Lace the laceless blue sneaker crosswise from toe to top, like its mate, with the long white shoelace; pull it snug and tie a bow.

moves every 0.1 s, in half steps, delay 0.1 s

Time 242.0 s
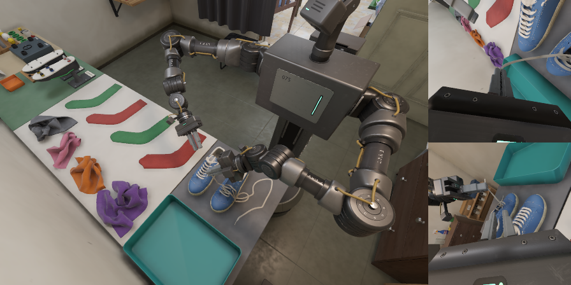C556 R476679365538546420418558495014e446629481 L485677336418558505550574455001e584629285

R500518500 L496522506552466474500
L496526506552466474500
R500502500503500501500 L495524507551466472500
R500498500 L496526504553464471500
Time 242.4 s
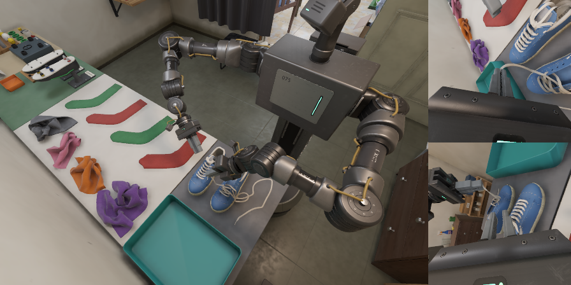C556 R476684365541552425422563502014e445628477 L485682337428569509569572495001e579631288

L496526504551466472500
L498526505548466471500
L499528507547468470500
L503530505545468469500
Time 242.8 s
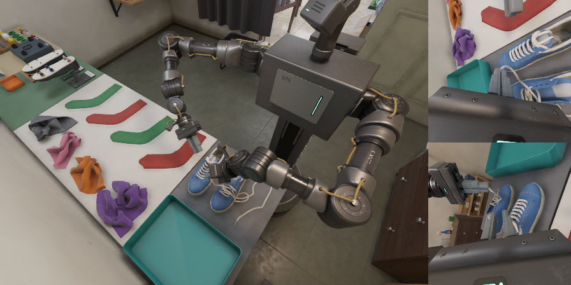C556 R475684365540553425422563502014e445628477 L484687338439577519577553535001e576635290

L504536504541470466500
L507536505538472463500
L510538506535474462500
L510538506535476462500
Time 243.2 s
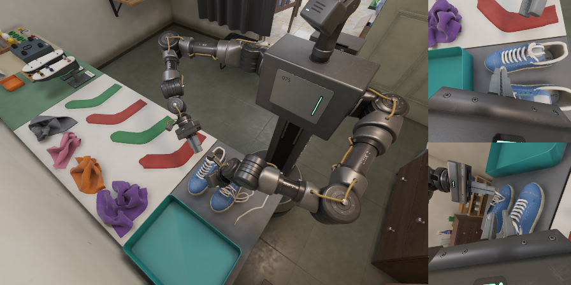C556 R475684365540553425422563502014e445628477 L484694339452582531576521562001e573640293

L509538504533476463500
L512536505531476464500
L517530507525480470500
L521524510521484476500
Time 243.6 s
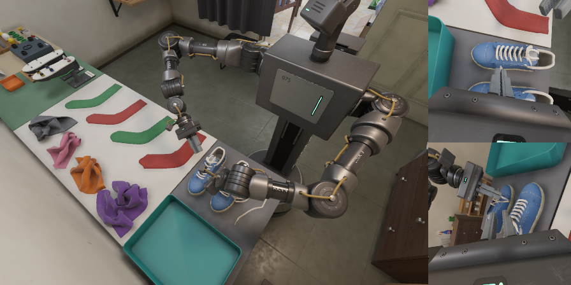C556 R475684365540553425422563502014e445628477 L486701340467584543565487575001e569643298

L526518512515490486500
L530512512507494492500e518516487
L531506509e524512481
L527504509e519506484
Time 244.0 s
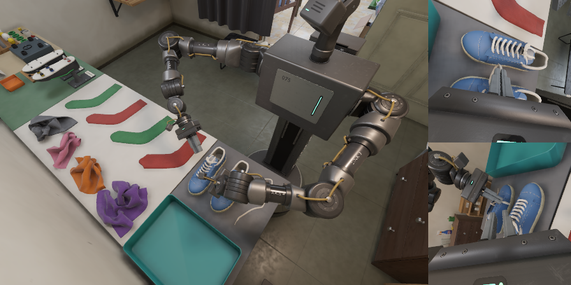C556 R475684365540553425422563502014e445628477 L491705343472582550557472577001e570647298

L520502508e514506488
L513502504e510506493
L508500503
hold
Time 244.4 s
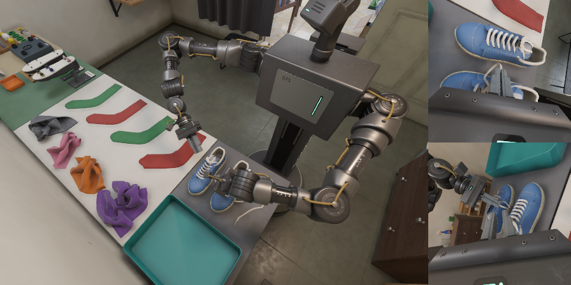C556 R475684365540553425422563502014e445628477 L495706344473582550556472578001e573649295

hold
hold
L502500499504498503500
L505502497505498506500
L509504496507496510500
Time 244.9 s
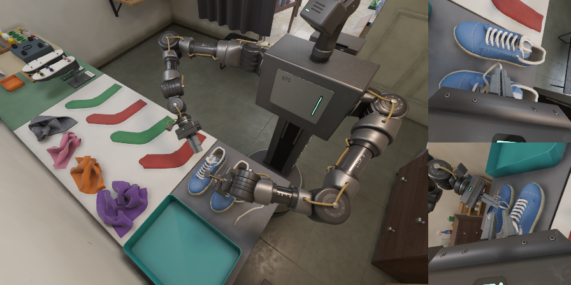C556 R475684365540553425422563502014e445628477 L495706344472582550556472578001e574649295

L511504495508496512500
L511506495506496508500
L509506496504498504500
L507506496
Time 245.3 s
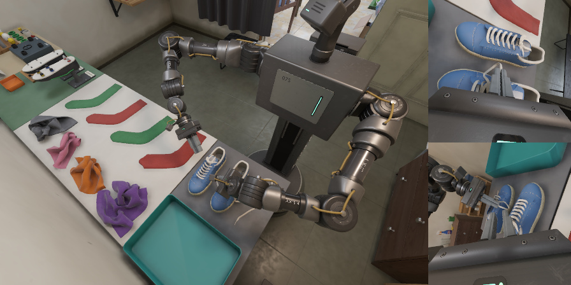C556 R476684365540553425422563502014e445628477 L497707343466577553556471578001e580654291

L507506496501500502500
L509506496
L511506495
L509506496
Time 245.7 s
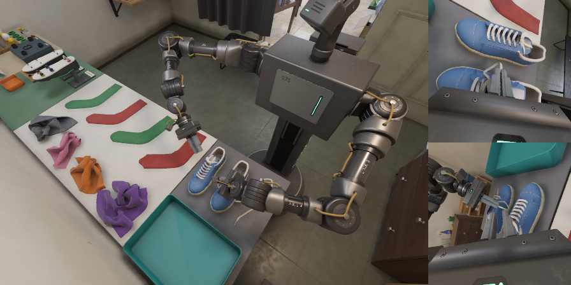C556 R475684365540553425422563502014e445628477 L499708342465577554556471578001e582656290

L505506497
hold
hold
hold
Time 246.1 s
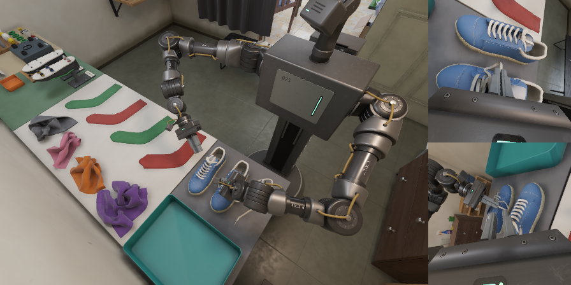C556 R475684365540553425422563502014e445628477 L500709342465577554556471578001e584657290

L500498500501500502511
hold
hold
hold
hold
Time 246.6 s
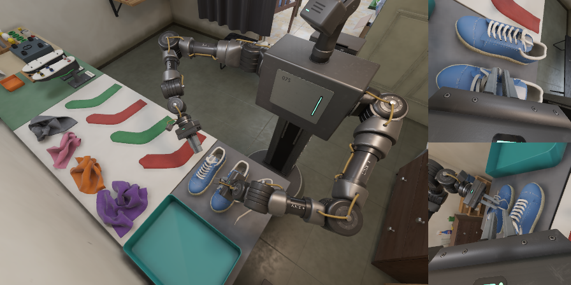C556 R475684365540553425422563502014e445628477 L500709342464576554556472578012e584657290

hold
L502498499
L503494496
L504490494498500496500
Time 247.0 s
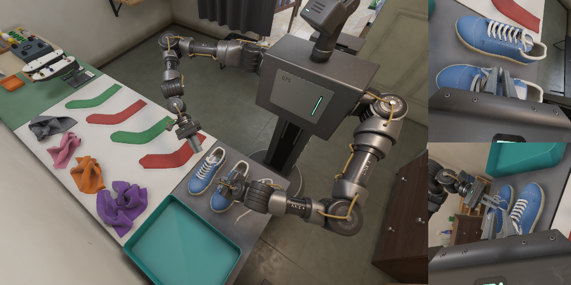C556 R475684365540553425422563502014e445628477 L500709342464576554556472578012e584657290

L507486492497502495500
L507486492493504490500
L512486492487506484500
L513488494484508477500e455430513
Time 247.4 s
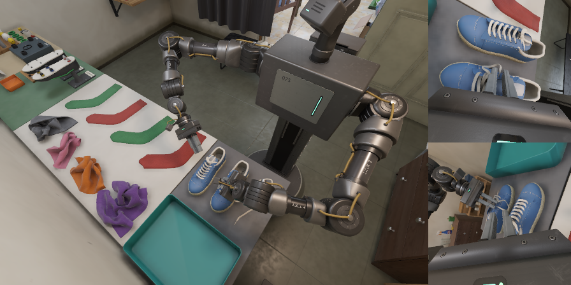C556 R475684365540553425422563502014e445628477 L501706340467578553556471577012e583654289

R500500500 L514490497479510472500e446412522
L514494497479512470500e436410534
L516494496479512470500e436420543
L520498495479510472500e445428543
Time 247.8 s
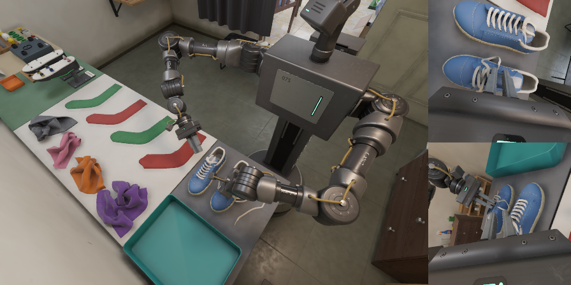C556 R475684365540553425422563502014e445628477 L503705340485588544556471577012e573639293

L521500496481508476500e457438544
L523504497487506482500e471456528
L522510500491504487500e483474520
L518518500495504494512e494490505
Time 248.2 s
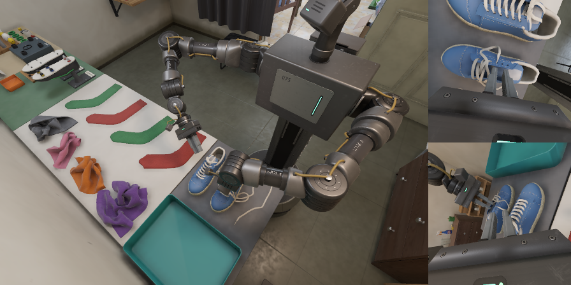C556 R475684365540553425422563502014e445627477 L507704339502594534556471578012e564627301

L511522499e499500503
L503520496
L499518494e498498501
L495512494e496494504
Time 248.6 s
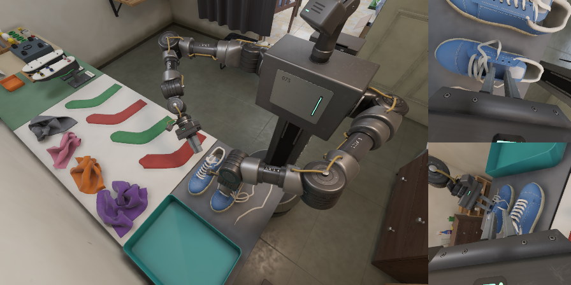C556 R475684365540553425422563502014e445628477 L510708339505595531557471577024e564627302

L492506493
L490504498
L487500502
L487500506
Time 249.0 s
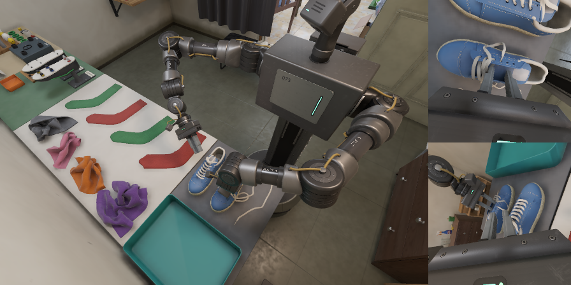C556 R475684365540553425422563502014e445628477 L508710337505595531556471577024e563626303

L488500508
L491500509
L492500506
L494500505
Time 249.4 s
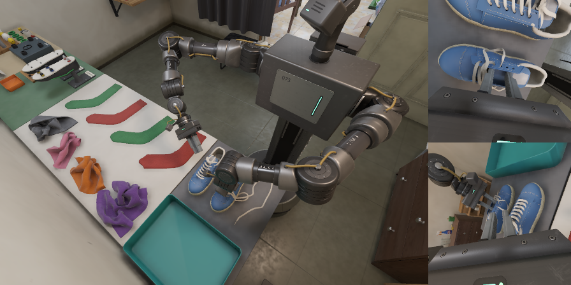C556 R475684365540553425422563502014e445628477 L506710339505595531556471577024e561626305

hold
hold
hold
hold
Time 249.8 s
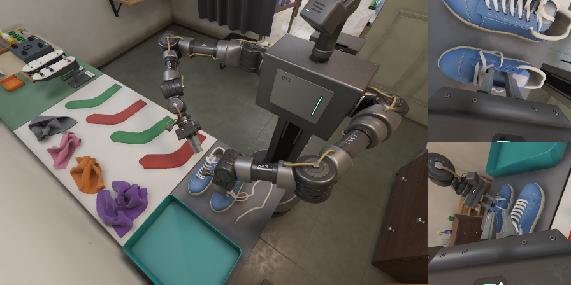C556 R475684365540553425422563502014e445628477 L505710339505595531557471577024e560626306

hold
L500500500500500500476
hold
hold
hold
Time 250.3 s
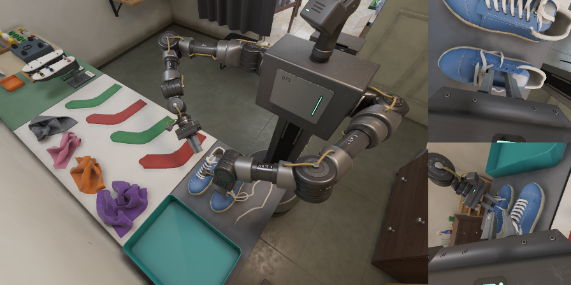C556 R475684365540553425422563502014e445628477 L505710339505595531556471577019e560626306

L500500500
hold
hold
L500500500
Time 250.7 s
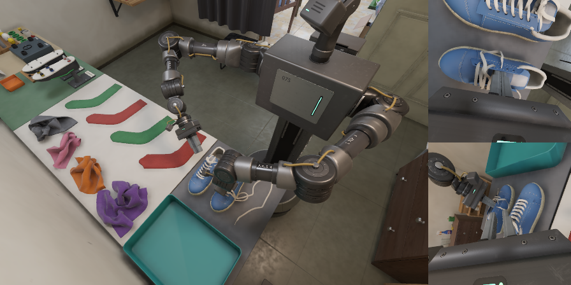C556 R475684365540553425422563502014e445628477 L505710339505595531556471577000e560626306

L499500498
hold
hold
L499500498
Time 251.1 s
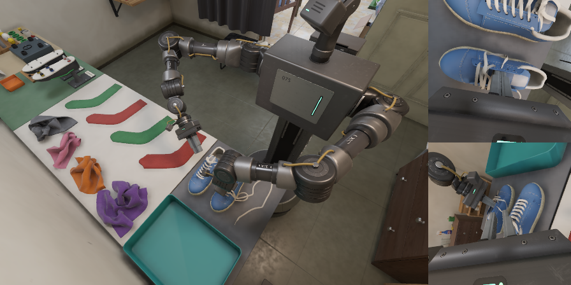C556 R475684365540553425422563502014e445628477 L505710339505595531557471577000e560626306

hold
L499502498
hold
L503500496
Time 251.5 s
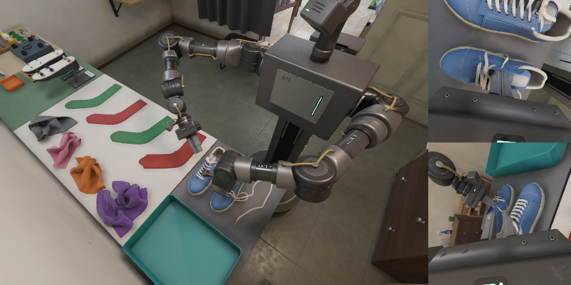C556 R475684365540553425422563502014e445628477 L505710339505595531556471577000e560626306

L506498495
L511496490
L513494489
L515488486
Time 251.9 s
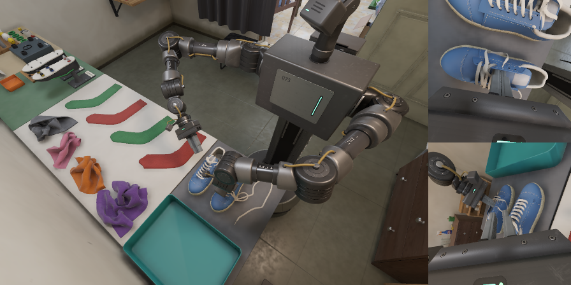C556 R475684365540553425422563502014e445628477 L506710338505595531557471577000e560626305

L516482487
L517474494
R501500497 L519470506
R503502487506504499500 L524468521e514472488
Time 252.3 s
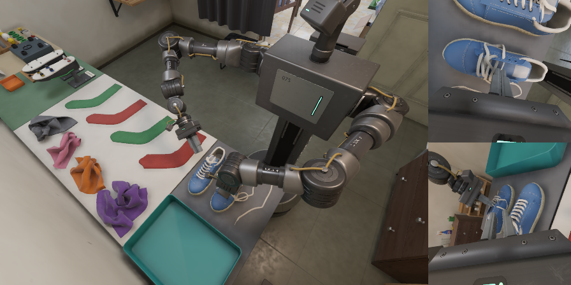C556 R475684365540553425422563502014e445628477 L509707336505595531556472577000e563624302

R504504473513510498500 L530468534e516464487
R510508453522516496500 L538470548e516470487
R513512436530520494500 L542474557498500501500
R514514417541526493500 L540478558496500504500
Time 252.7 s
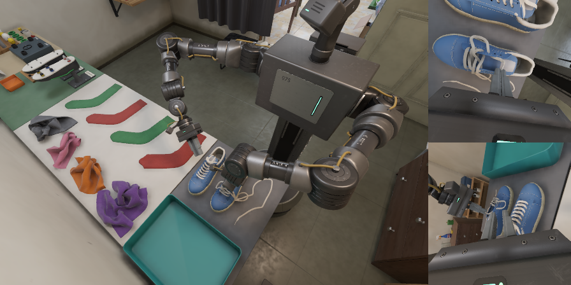C556 R476685360537558427424563511014e443626471 L514701342505595531556472578000e567618299

R516518407546530493500 L535484552492500511500
R517518400547532492500 L531490545486500516500
R520520401547532492500e527450321 L528494538481500521500
R527520406543528492500e539456333 L525498532479500524500
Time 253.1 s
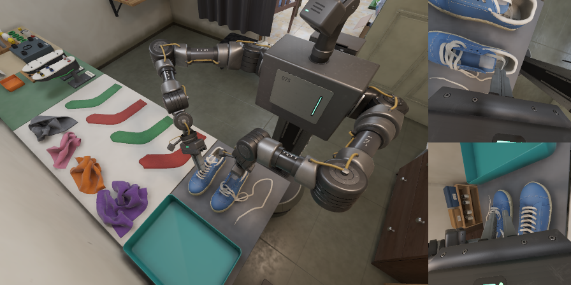C556 R479688343529575441432560542014e442619442 L521698352499597525558480579000e568617298

R538522414538524495500 L521500530478500527500
R554528424527518496500 L521500530475500530500
R566532431517512498500 L520500530475500530500e469458545
R579538438508506498500 L518500527478500527500e464446558
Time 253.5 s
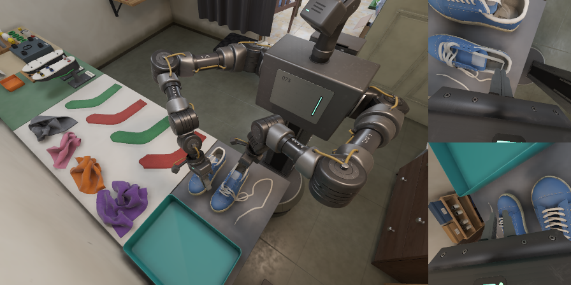C556 R486693325524587457443548567014e450613411 L525698358482598510559503581000e566614300

R586536444 L515498521481500521500e465454560
R592540447 L513500516486500516500e470474548
R590540448501502502500 L508500512490500512500
R580542454506506504500 L504500504
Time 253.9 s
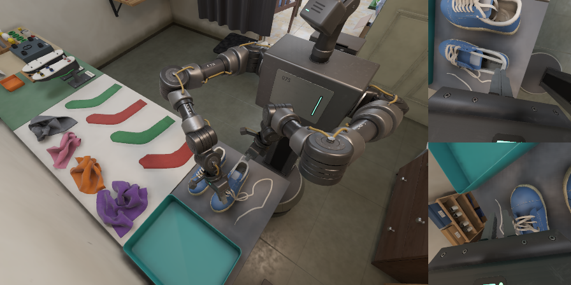C556 R503700314524589460446546570014e460618394 L528698363466594497557523579000e560606311

R567542460512510505500
R547544470520518508500
R531546478528524511500
R514548488536530513500
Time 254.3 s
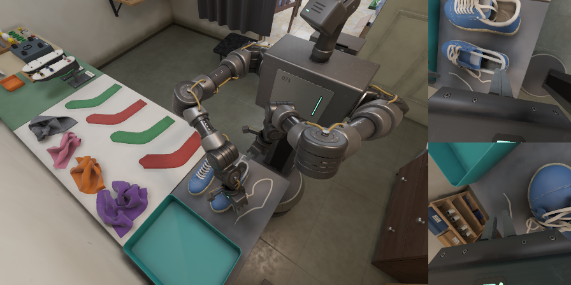C556 R516709306519592466449539577014e473622379 L529698363464593495556526578000e558605314

R502548495540534513500
R498542496538532513500
R496534497532528511500
R500526500525522510500
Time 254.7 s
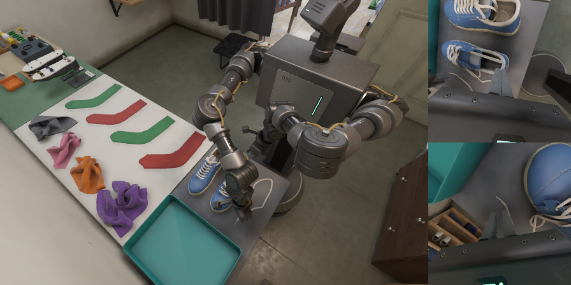C556 R518718304506599487465514593014e492626366 L529698363464593495556526578000e558605314

R500518500517516507500
hold
hold
hold
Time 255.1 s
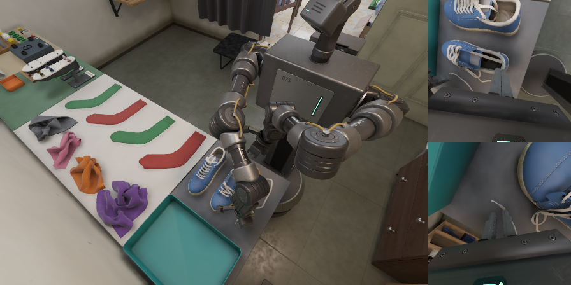C556 R518722304500600500475500597014e505630360 L529698363464593495556526578000e558605314

hold
hold
R499502498500488500500
R497504499500474500500
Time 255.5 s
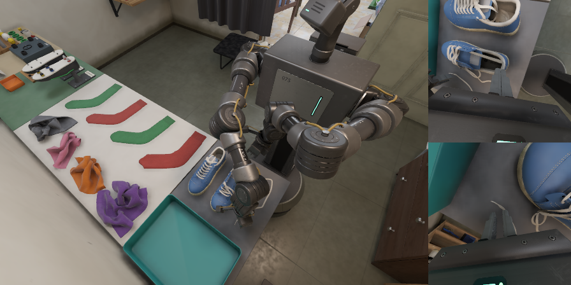C556 R518722304500600500475500597014e505630360 L529698363464593495556526578000e558605314

R495506498500456500500
R493506499500444500500
R493508499500438500500
R493512499500442500500
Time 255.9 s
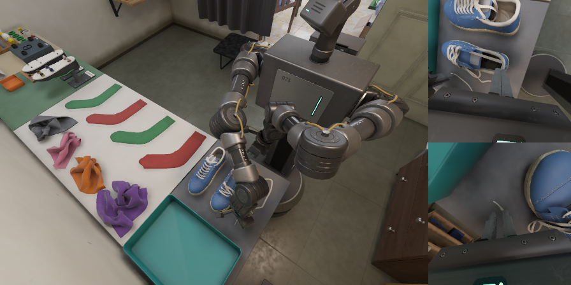C556 R517723304500600500452500588014e505629360 L529698363464593495556526578000e558605314

R495518498500458500500e504514496
R495522498500474500500e504524500
R499524498500488500500e506530499
R498524501
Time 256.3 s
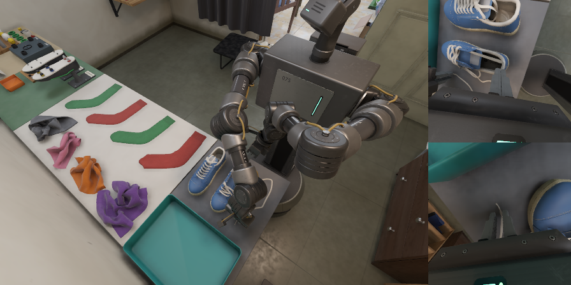C556 R516726304501600500427500569014e506631360 L529698363464593495556526578000e558605314

R501518502
R501512502500500500486
hold
R500502500
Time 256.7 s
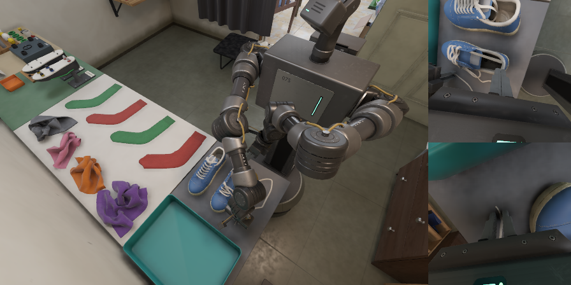C556 R515730304500600500426500567014e507634360 L529698363464593495556526578000e558605314

hold
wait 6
R500494500
R500484500
R502468499500502500500
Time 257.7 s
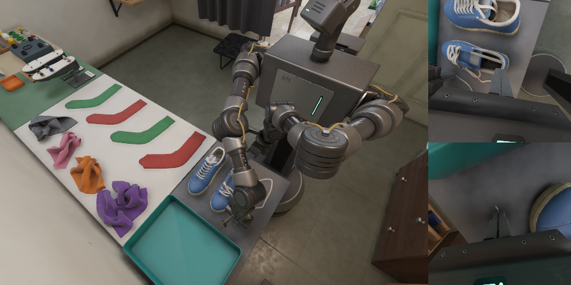C556 R516730304500600500426500567001e507634360 L529698363464593495556526578000e558605314

R503456501500504500500
R504444504501510497500
R504438507503518492500
R504438513504528487500
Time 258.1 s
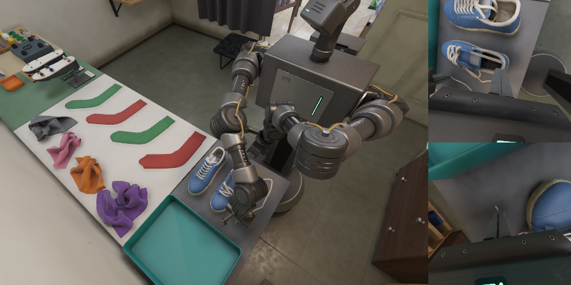C556 R516722304501600500428500569001e505629360 L529698363464593495556526578000e558605314

R504440518507540483500
R507444523509550478500
R508446525510558475500e445476528
R509446527512560474500e434480533
